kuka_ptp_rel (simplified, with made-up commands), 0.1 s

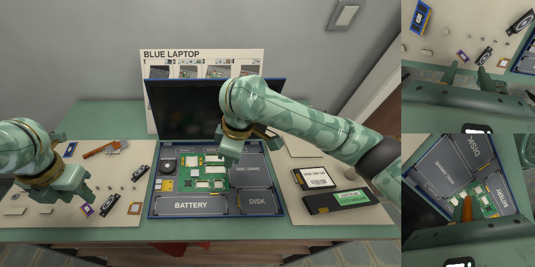R joints 71 25 -66 111 123 -138 -119, 422 -83 104, 1 1 -100, -93 36 0, 16. L joints 105 74 -112 136 108 -93 88, 333 296 82, 0 0 -100, -5 -100 0, 47. Torso joints 323. Base. Head -1 47. Camera 151 -1 508, 68 -1 -73, -1 -100 0

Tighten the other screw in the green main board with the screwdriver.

R: PTP_REL {A1 -0.12, A2 -0.01, A3 -0.22, A4 -0.34, A5 -0.67, A6 0.54, A7 1.30}
R: GRIP(10.2)
L: PTP_REL {A1 -0.02, A2 -0.05, A3 0.00, A4 -0.10, A5 0.02, A6 0.03, A7 -0.07}
